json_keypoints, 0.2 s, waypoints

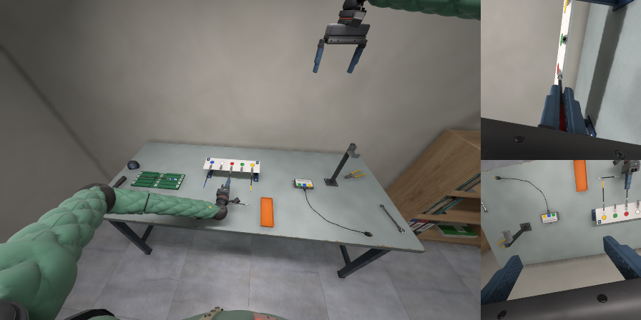R 800 -298 741, 0 0 -100, 0 100 0, 110. L 792 103 119, 99 -14 -1, 1 10 -100, 5. Camera 150 1 881, 74 3 -67, 4 -100 0
{"right": {"points": [800.3, -298.5, 860.6, 800.0, -363.5, 740.6, 800.1, -233.5, 740.6]}, "left": {"points": [673.6, 120.3, 120.2, 792.4, 104.4, 106.5, 792.3, 101.9, 131.8]}}

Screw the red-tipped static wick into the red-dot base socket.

{"right": {"points": [799.9, -298.0, 860.9, 799.8, -363.0, 740.9, 799.9, -233.0, 740.9]}, "left": {"points": [673.6, 121.0, 119.7, 792.5, 105.5, 100.3, 792.2, 101.4, 136.5]}}
